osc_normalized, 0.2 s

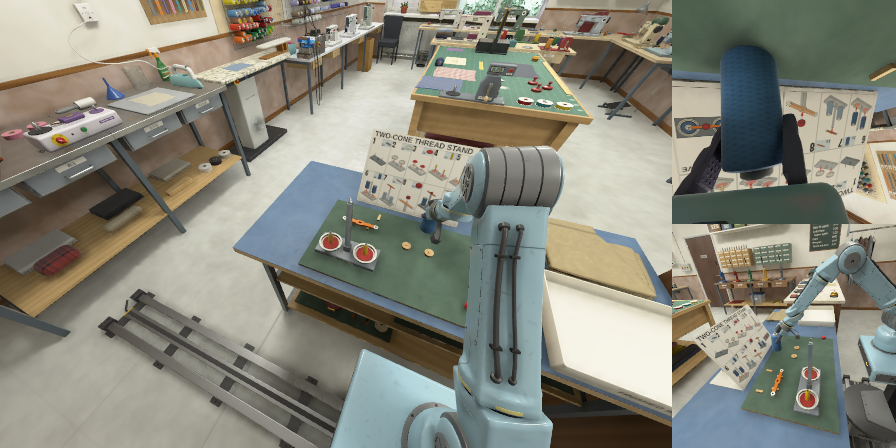R 672 139 88, 53 30 -80, -50 87 0, 55. Base. Head 23 48. Camera 13 216 675, 62 26 -74, 39 -92 0

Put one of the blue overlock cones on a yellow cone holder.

[0.003, -0.001, 0.003, 0.000, 0.000, 0.000, -0.34, 0.000, 0.000, 0.000, 0.000, 0.000]
